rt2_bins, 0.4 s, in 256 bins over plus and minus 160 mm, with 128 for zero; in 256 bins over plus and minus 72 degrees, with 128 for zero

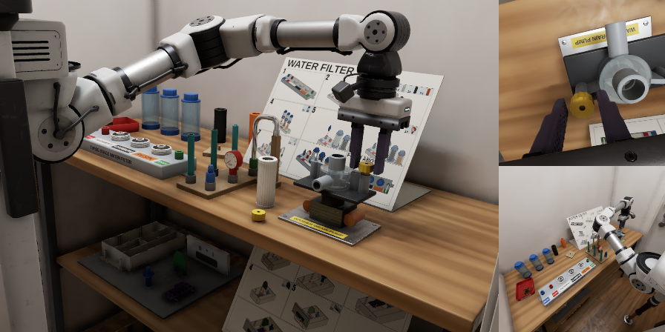R 610 -415 126, 0 0 -100, -1 100 0, 35. Base. Camera -127 -758 365, 73 61 -31, 65 -76 5

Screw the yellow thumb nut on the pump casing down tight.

0 128 128 127 127 128 209 175 128 128 128
